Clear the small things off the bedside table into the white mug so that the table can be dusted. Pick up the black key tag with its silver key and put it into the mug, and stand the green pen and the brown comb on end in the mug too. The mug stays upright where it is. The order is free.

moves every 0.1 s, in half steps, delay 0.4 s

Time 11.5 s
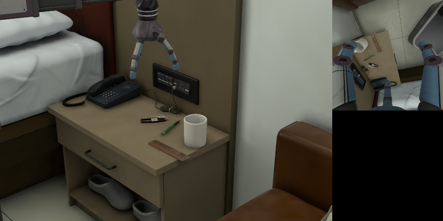C526 R491652633500600500400500506142t500418647i571541647m429541647e467591625

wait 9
R499500504500504500500
R499500521500522500500t500506500i495497500m505497500
R495500542500544500500t500512500i490494500m510494500
R492500572500574500500t500511500i490494500m510494500
R489500593500598500500t500509499i491495499m509495499
R488500607500612500500t500506500i491495500m509495500
R489500611500618500500t500505500i490495500m510495500
R487500612500620500500t500506500i490494500m510494500
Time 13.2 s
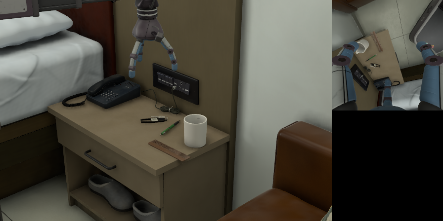C526 R490652636500600500401500517135t500424647i565538647m435538647e467591627

R487500612502620500500t500507500i490494500m510494500
R487500612502622500500t500508500i490494500m510494500
R489500611502622500500t500508500i490494499m510494499
R489500611500622500500t500508500i490494495m510494495
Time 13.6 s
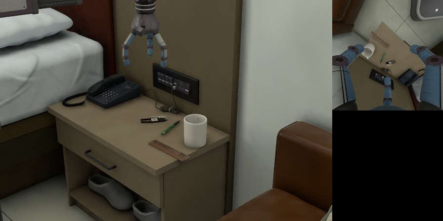C526 R489652652500600500428500569110t500435647i554531647m446531647e466591641

R488500609500620500500t500508500i490494491m510494491
R486500610500620500500t500509500i492495491m508495491
R486500610502620500500t500510496i496498494m504498494
R488500609502622500500t500512492i497498495m503498495
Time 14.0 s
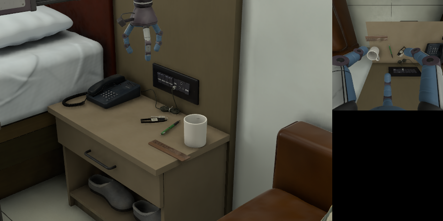C526 R486652671500600500489500599085t500444647i542524647m458524647e465591658

R490500607502620500500t500511489
R489500597502610500500t500509495i496498498m504498498
R489500585502596500500t500508499i489494494m511494494
R492500563502574500500t500498502i500501500m500501500
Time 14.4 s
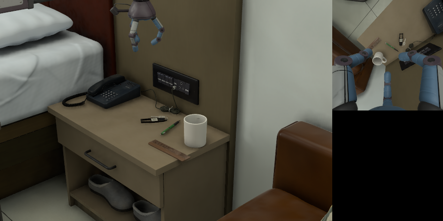C526 R484652690500600499555500583061t500455646i530517637m470517637e465591675

R494500546500554502500t500499496i503502501m497502501
R498500527500530502500t500498496
R499500513
R499500504500504500500t500500499
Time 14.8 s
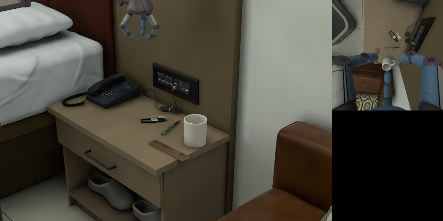C526 R483652706501600500594500533044t500468638i525515633m475515633e464591690

hold
hold
hold
R500502500
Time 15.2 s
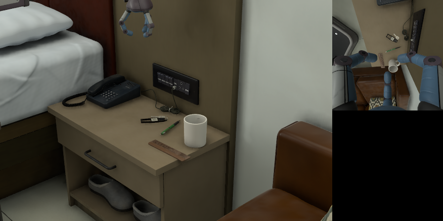C526 R482652712500600500599500510049t500466634i528516634m472516634e464591695

R500508500
R500516500e500516498
R500526500e500526498
R500538500e500538498
R500548500e500548498
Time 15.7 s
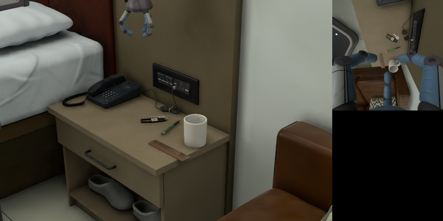C526 R482652713500600500600500510050t500467634i528517634m472517634e464591695

R500558500e500554498
R500566500e500556498
R500572500e500558498
R500572500e500558498
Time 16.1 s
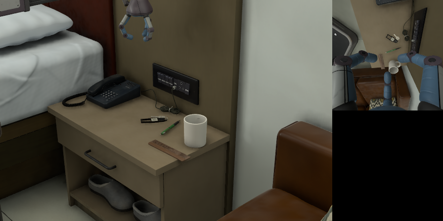C526 R482657713500600500600500510050t500467634i528517634m472517634e464594695

R500570500e500558498
R500572500e500558498
R500570500e500558498
R500570500e500558498
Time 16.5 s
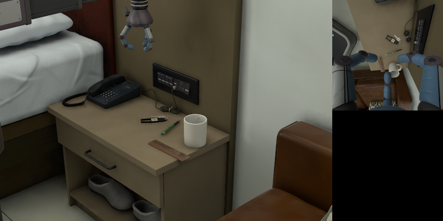C526 R482667713500600500600500510050t500467634i528517634m472517634e464604695

R500570500e500558498
R500570500e500558498
R500570500e500558498
R500570500e500558498
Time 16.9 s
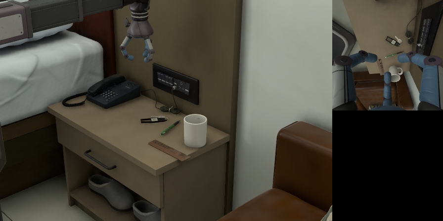C526 R482677713500600500600500510050t500467634i528517634m472517634e464614695

R500570500e500558498
R500570500e500558498
R500570500e500558498
R500570500e500558498
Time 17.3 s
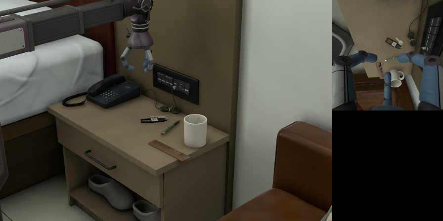C526 R482687713500600500600500510050t500467634i528517634m472517634e464624695

R500572500e500558498
R500570500e500558498
R500570500e500558498
R500570500e500558498
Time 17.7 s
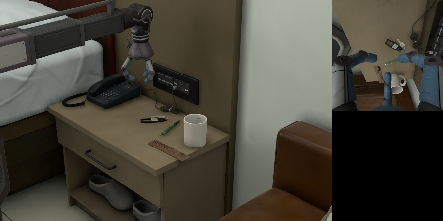C526 R482697712500600500600500510050t500467634i528517634m472517634e464634695

R500572500e498558499
R500572500e498558499
R500572500e498558499
R500570500e498558499
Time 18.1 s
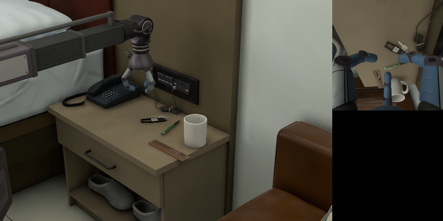C526 R482707712500600500600500510050t500467634i528517634m472517634e464644695

R500566500e500558498
R500560500e500558498
R500548500e500550498
R500534500e498534499
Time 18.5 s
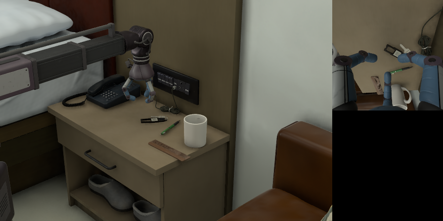C526 R482717712500600500600500510050t500467634i528517634m472517634e464654695

R500518500e498518499
hold
hold
hold
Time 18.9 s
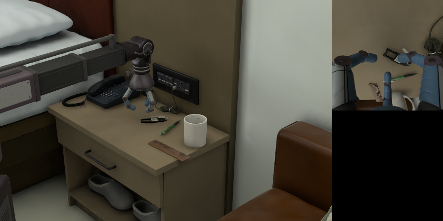C526 R482726712500600500600500510050t500467634i528517634m472517634e464664695

R500502500
R500510500e498510499
R500528500e498528499
R500544500e498544499
R500556500e498554499
R500556500e498556499
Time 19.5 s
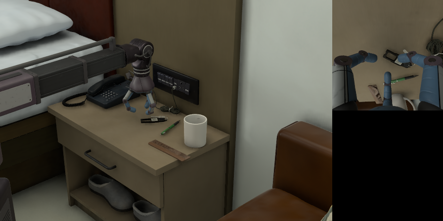C526 R482728712500600500600500510050t500467634i528517634m472517634e464666695

R500546500e498546499
hold
hold
Rt500500501
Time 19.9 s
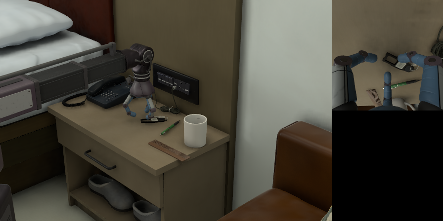C526 R482733712500600500600500510050t500467634i528517634m472517634e464672695

hold
Rt500500502
Ri500499503m499499503
Ri499498502m501498502
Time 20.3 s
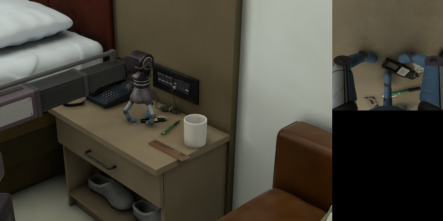C526 R482739712500600500600500510050t500467632i528517632m472517632e464678695

Rt500506501i494496501m506496501
Rt500512501i489493501m511493501
hold
Rt500509501i490494501m510494501
Rt500503501i500500501m500500501
Rt500499499i497499498m503499498
Rt500500498i493497497m507497497
Rt500502498i491496496m509496496
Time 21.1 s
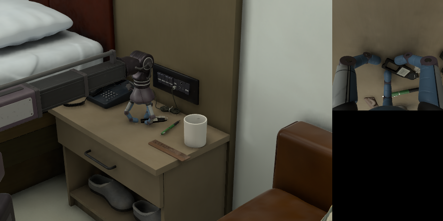C526 R482739712500600500600500510031t500477632i521512632m479512632e464678695

Rt500502499
hold
hold
hold
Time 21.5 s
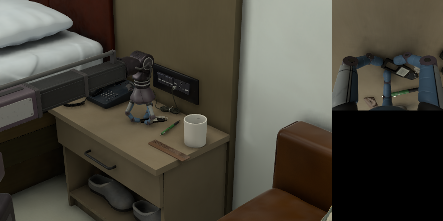C526 R482739712500600500600500510028t500480631i521511631m479511631e464678695

hold
R496492501e498490499
R496478501e498476499
R498458500e498460500
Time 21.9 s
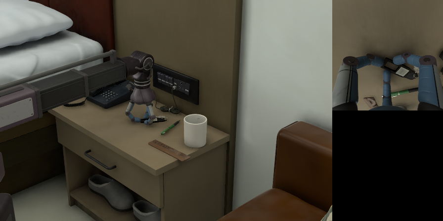C526 R482739712500600500600500510027t500481630i521510631m479510631e464678695

R500440500e500448500
R500428500e500442500
R500426500e500442498
R500428500e500442498
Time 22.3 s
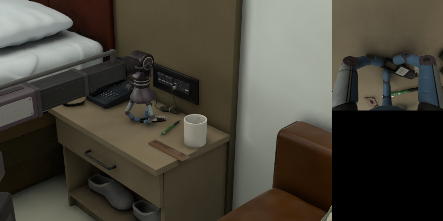C526 R482738713500600500600500510026t500481630i521509631m479509631e464677695

R500428500e500442498
R500428500e500442498
R500428500e500442498
R500430500e500442498
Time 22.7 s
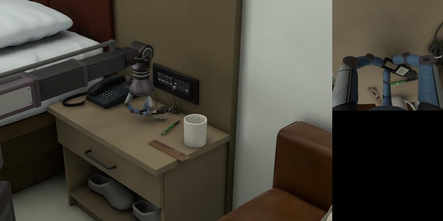C526 R482729713500600500600500510026t500481630i521509631m480509632e464667695

R500440500e500442498
R500456500e500456498
hold
hold
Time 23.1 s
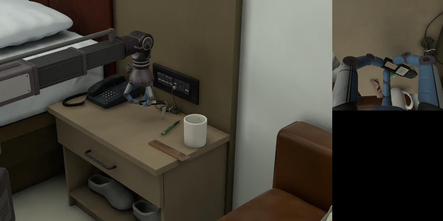C526 R482719712500600500600500510026t500481630i521509632m480509632e464657695

hold
Rm509498495
hold
hold
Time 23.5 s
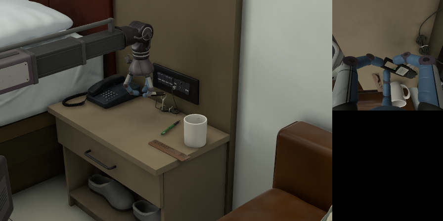C526 R482711712500600500600500510026t500481630i521509632m480509632e464649695

hold
hold
hold
hold
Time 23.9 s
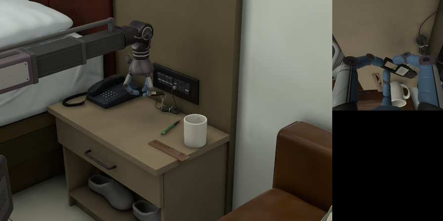C526 R482711712500600500600500510026t500481630i521509632m480509632e464649695

Ri490498495
hold
hold
hold
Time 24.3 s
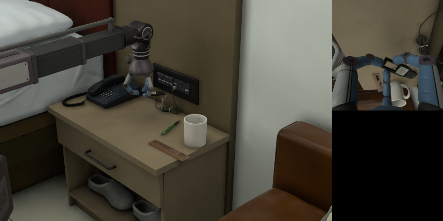C526 R482711712500600500600500510026t500481630i521509632m480509632e464649695

hold
hold
Rt500500501
hold
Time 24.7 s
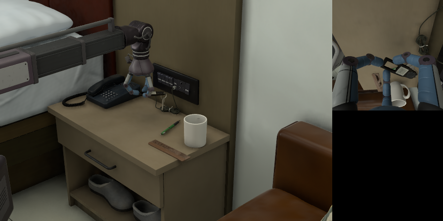C526 R482711712500600500600500510026t500481630i521509632m479509632e464649695

hold
hold
hold
hold
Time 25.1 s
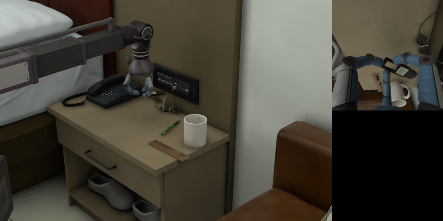C526 R482711712500600500600500510026t500481630i521509631m479509632e464649695

R502498500493488485500
R505494495485474473500
R511488487480452457500
R518478479480432449500
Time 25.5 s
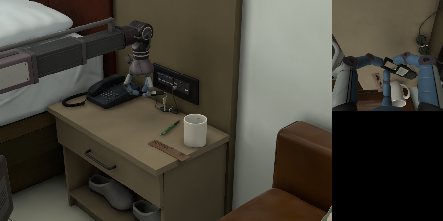C526 R482711712500600500600500510027t500481631i521509631m479509632e464649695

R526472471484414448500
R533468466487404452500
R540466460484400457500
R543464457480400459500
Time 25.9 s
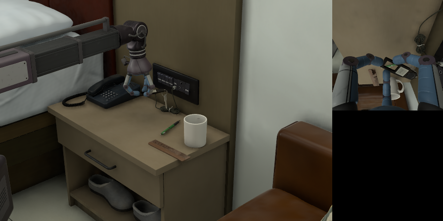C526 R483710712513599494597489522027t500481631i521509631m479509632e458649697

R547460454474402457500
R549456454471406453500
R549450454466410450500
R549446454461412447500
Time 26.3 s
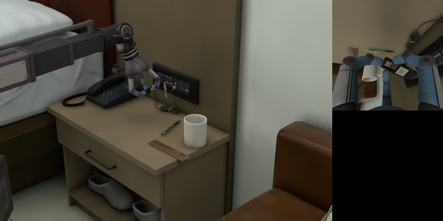C526 R489705706542591501566469568027t500481631i521509631m479509632e446649688

R548442452456416442500
R548438452453420439500
R551432453448428436500
R551430453445432433500t500501499m510499495
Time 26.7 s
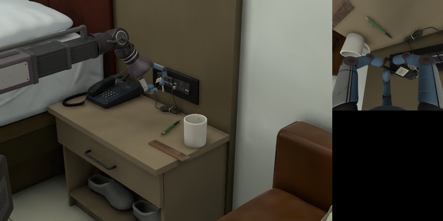C526 R498698699559579516512472595027t500481631i521509631m479509632e443649672

R551430453439438432500
R551432453435444431500
R551440453429450432500
R553450453424454437500i490499495
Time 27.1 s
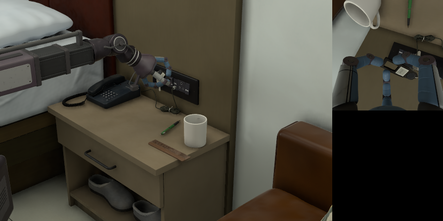C526 R506688692573562529461503592027t500481631i521509631m479509632e442649658

R555464452420460445500
R555478454419466453500
R555488454426472462500
R553496455431478469500
